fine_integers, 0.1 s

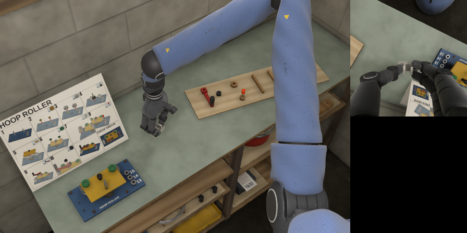R 438 -701 166, -1 0 -100, 59 80 -1, 18, tips 0 -23 176, 15 17 178, -15 18 177. Base. Camera 376 228 1407, 0 -62 -79, -100 2 -2
43823,-70056,16621,-9805,-29800,80,1779,0,-2321,17611,1517,1650,17768,-1517,1767,17747,0,0,0

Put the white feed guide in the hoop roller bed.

48561,-66090,16858,-6776,-30662,-37,288,0,-1257,17227,1517,764,17467,-1517,991,17471,-8,-3,0
